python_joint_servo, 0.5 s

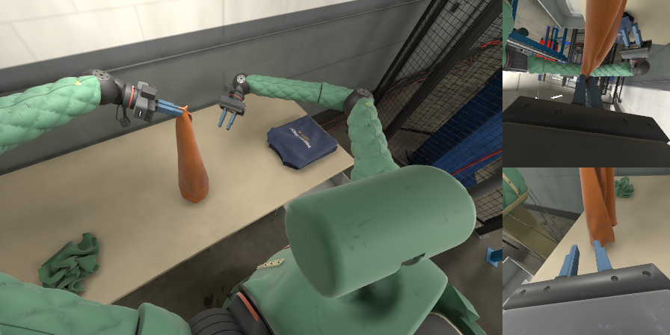R joints 80 52 -87 95 146 -79 -89, 733 -176 1098, -48 75 -46, 84 53 -1, 28. L joints 127 41 -126 108 1 55 -90, 673 28 1317, -35 -81 -47, 92 -40 -1, 4. Torso joints 751. Base. Camera 118 198 1828, 42 -39 -82, -58 -81 9
right.servo_j([1.404, 0.899, -1.518, 1.650, 2.546, -1.371, -1.547])
right.gripper.move(0.028)
left.servo_j([2.224, 0.711, -2.194, 1.878, 0.012, 0.967, -1.578])
left.gripper.move(0.004)
torso.move(0.751)
base.move(0.000, 0.000, 0.000)

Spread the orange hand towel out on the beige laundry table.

right.servo_j([1.432, 0.631, -1.515, 1.441, 2.614, -1.614, -1.633])
right.gripper.move(0.024)
left.servo_j([2.223, 0.711, -2.193, 1.878, 0.012, 0.968, -1.580])
left.gripper.move(0.000)
